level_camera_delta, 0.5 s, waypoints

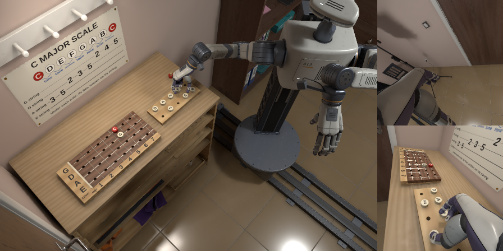R -20 1320 971, 4 92 -38, -99 0 -12, 29, tips 15 16 124, 15 78 125, 6 43 74, -10 40 66, -21 39 60. L 438 968 526, 0 100 0, 5 0 100, 96, tips 15 12 123, 21 -106 124, 4 -106 125, -13 -107 122, -28 -104 102. Base. Camera 1400, 1 86 51, 100 -1 0

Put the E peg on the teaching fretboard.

R519521512499500500499t500500500i499500500m500500500r500500500l500500500 L499501499500500500500 B500500500
